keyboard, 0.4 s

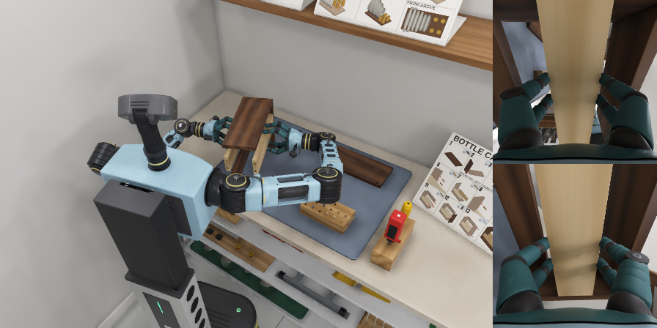R -4 1072 1212, -97 0 26, 0 -100 2, 62, tips 19 -39 130, 19 39 131, -19 39 131, -19 -39 131. L -119 1074 1242, 97 0 -25, 0 -100 2, 62, tips 19 39 130, 19 -40 131, -19 -40 131, -19 39 131. Base. Camera 1291, -6 71 71, 100 8 0

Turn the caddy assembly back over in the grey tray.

R> w8 k20 e2 j6 x15 L> d1 w9 k20 e2 j6 x15
